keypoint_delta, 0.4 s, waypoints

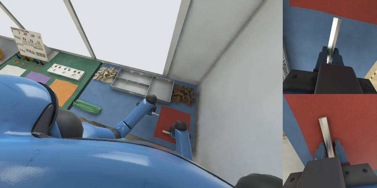R 237 879 161, 0 100 0, 32 0 95, 28. L 65 831 318, 0 100 0, -31 0 -95, 17. Base. Camera 896, 0 86 51, 100 0 0

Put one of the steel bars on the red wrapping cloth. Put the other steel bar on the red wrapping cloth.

R500494499500501500500501500 L502499497504500517494500484 B500499500
